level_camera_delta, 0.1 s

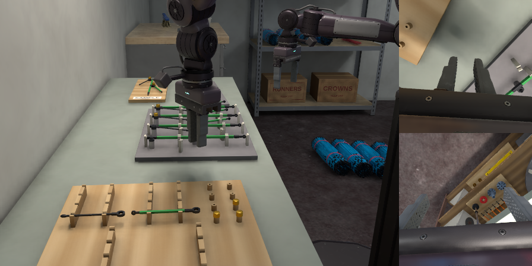R 295 331 1404, 0 100 0, -63 0 -78, 110. L -5 328 851, 0 100 0, -54 0 84, 24. Base. Camera 412, 0 35 94, 100 0 0

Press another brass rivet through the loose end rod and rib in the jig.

R500500500 L521500447500471500500 B500500500
